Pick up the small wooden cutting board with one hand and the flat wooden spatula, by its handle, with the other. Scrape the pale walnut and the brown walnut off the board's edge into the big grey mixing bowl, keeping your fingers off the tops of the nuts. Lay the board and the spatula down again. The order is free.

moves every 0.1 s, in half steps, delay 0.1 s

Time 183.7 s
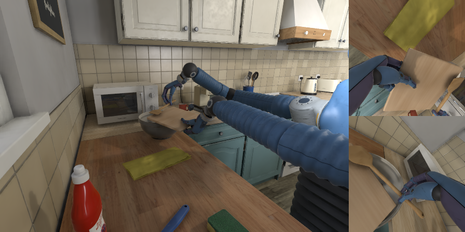C517 R493558510490599506406488531009t515534644i523559642m505558642r489556638e609556572 L511570455444509582500401511010t515467645i524442643m506443643r491464558e591545304

hold
hold
hold
L504494498
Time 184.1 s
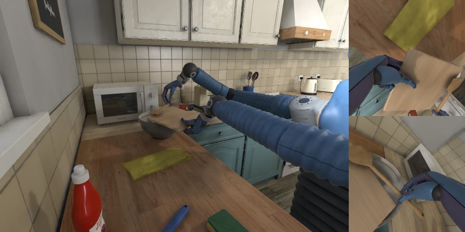C517 R493558510490599506406488531009t515534644i523559642m505558642r489556638e609556572 L511570455444509582500401512010t515467645i524442643m506443643r491464558e591545304

hold
hold
hold
hold
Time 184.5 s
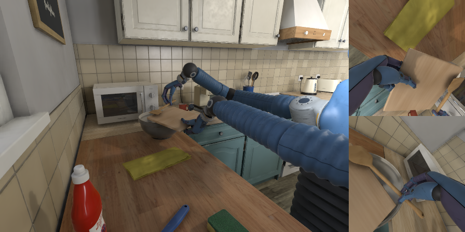C517 R493558510490599506406488531009t515534644i523559642m505558642r489556638e609556572 L511570455444509582500401512010t515467645i524442643m506443643r491464558e591545304

hold
hold
hold
hold
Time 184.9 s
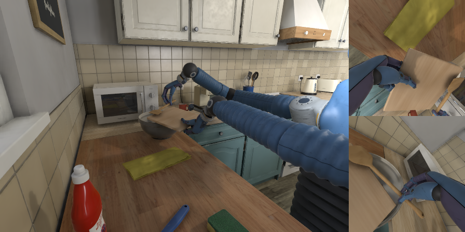C517 R493558510490599506406488531009t515534644i523559642m505558642r489556638e609556572 L511570455444509582500401512010t515467645i524442643m506443643r491464558e591545304

hold
hold
hold
hold
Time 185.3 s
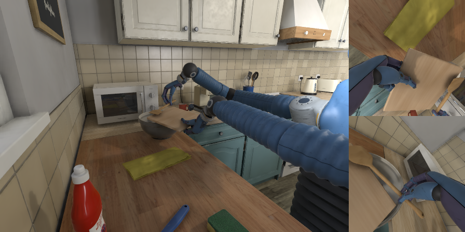C517 R493558510490599506406488531009t515534644i523559642m505558642r489556638e609556572 L511570455444509582500401512010t515467645i524442643m506443643r491464558e591545304

hold
R506488499 L514494490502496501500
R504480498 L527492480502488501500
R503470485500502500500 L545488463503478500500
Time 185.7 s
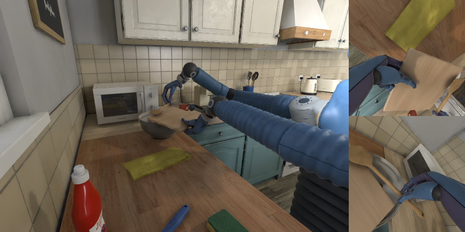C517 R493557510490599506406488531009t515534644i523559642m505558642r489556638e609556572 L513570454442509581500401512010t515467645i524442643m506443643r491464558e591544303

R502468470497504500500 L562488450501470498500e513472475
R500476444493506503500 L571488440500464497500
R499484424489508505500e448522466 L574488440501462496500
R498494408488508506500 L574488440501462496500
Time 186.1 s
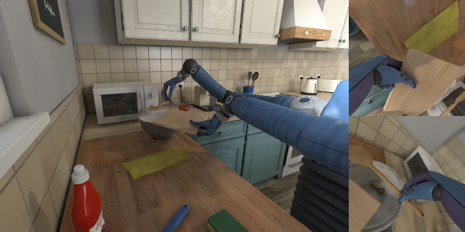C517 R493552502489599503407488534009t515534644i523559642m505558642r489556638e602560568 L524568442426511566495401512010t515467645i524442643m506443643r491464558e594538296

R498494401488510506500 L573490441501462496500e510476490
R498496398488510506500 L570496442500464497500e510472490
R497496400487510505500 L569506443500464497500
R498500401487510505500 L567522447500468497500
